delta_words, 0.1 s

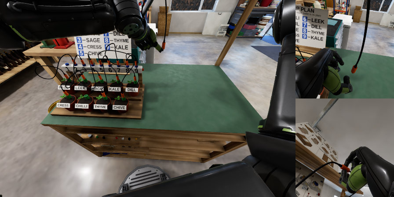R 148 -299 447, 30 0 95, 0 -100 1, 1, tips 18 35 106, 19 57 107, 6 45 63, -10 43 56, -22 42 51. L 43 170 447, 62 74 26, 37 2 -93, 20, tips 17 -23 106, 17 -71 108, 6 -44 74, -10 -40 66, -21 -40 59. Base. Camera 493, 0 74 67, 100 0 0

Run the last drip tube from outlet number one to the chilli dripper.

R left 3 up 1 near 2 tipaway 0 close 1t502514493i503486491m500500500r500499500l500500500 L left 2 up 1 near 1 tipaway 0t500500500i500499500m500500500r500500500l500500500 B500500500
